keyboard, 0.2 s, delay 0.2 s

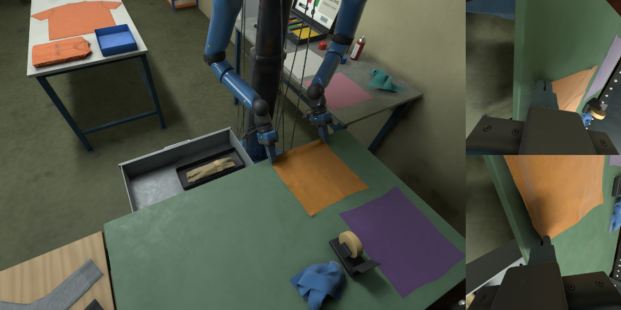R 187 829 646, 28 75 -60, 32 -67 -68, 2. L 445 829 766, 28 74 -61, 32 -67 -67, 2. Base. Camera 1007, 1 78 63, 100 -2 0

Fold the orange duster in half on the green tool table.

R> z11 L> z13
